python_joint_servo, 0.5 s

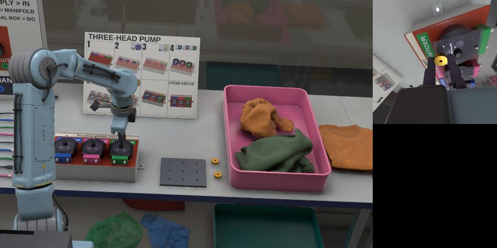R joints -13 30 -46 108 10 62 32, 496 -162 120, 0 0 -100, -100 7 0, 22. Torso joints 470. Camera -809 -322 1177, 79 -3 -61, 1 -100 5
arm.servo_j([-0.230, 0.526, -0.801, 1.885, 0.177, 1.086, 0.559])
arm.gripper.move(0.022)
torso.move(0.470)

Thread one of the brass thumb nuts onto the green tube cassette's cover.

arm.servo_j([-0.405, 0.679, -1.147, 1.902, 0.383, 1.234, 1.388])
arm.gripper.move(0.000)
